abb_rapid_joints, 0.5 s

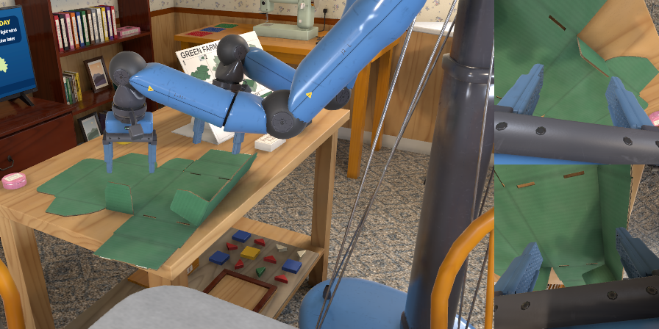R joints -31 12 110 5 -108 -40, 466 31 881, 18 19 -97, -95 31 -11, 94. L joints -3 32 79 6 -104 -71, 640 162 878, 12 -11 -99, 97 24 9, 80. Torso joints 642. Base. Camera 303 1138 1343, 7 -90 -42, -100 -8 -1
T_ROB_R: MoveAbsJ [-30.5,12.3,109.8,4.6,-107.6,-40.4], vmax, fine, tool0;
T_ROB_R: g_MoveTo 94.0;
T_ROB_L: MoveAbsJ [-3.1,32.3,78.7,6.3,-103.9,-71.2], vmax, fine, tool0;
T_ROB_L: g_MoveTo 79.9;
Set_torso [641.8];
Set_base [0.0,0.0,0.0];

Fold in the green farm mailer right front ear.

T_ROB_R: MoveAbsJ [-40.1,-6.2,130.5,0.6,-106.8,-32.0], vmax, fine, tool0;
T_ROB_L: MoveAbsJ [-4.3,27.8,86.5,5.9,-106.6,-48.0], vmax, fine, tool0;
T_ROB_L: g_MoveTo 80.3;
Set_base [-0.1,0.0,0.0];
